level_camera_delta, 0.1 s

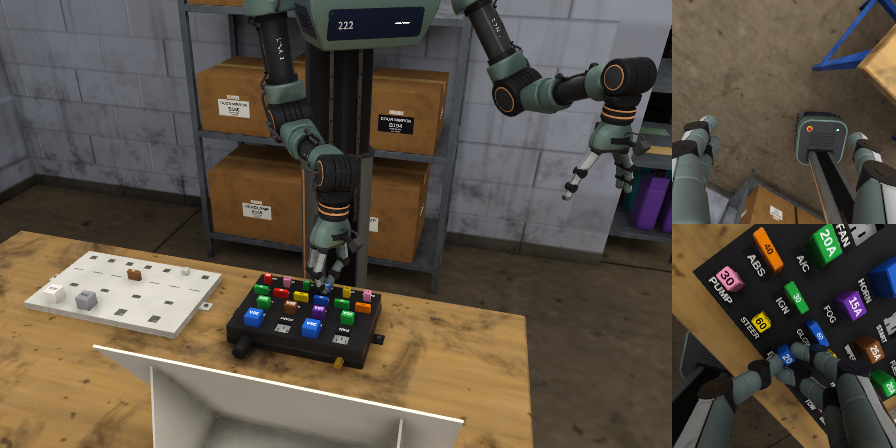R -10 632 895, -8 99 -8, -71 -11 -70, 0, tips 0 -9 144, 12 14 147, -12 -2 142. L 555 475 1023, 0 100 0, -94 0 -34, 126, tips 0 75 145, 12 -74 147, -12 -74 147. Base. Camera 678, 1 48 87, 100 -1 0

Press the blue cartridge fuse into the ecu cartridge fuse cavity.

R493486500501498500506t500495500i500506499m500509501 L500500501500500500500 B500500500
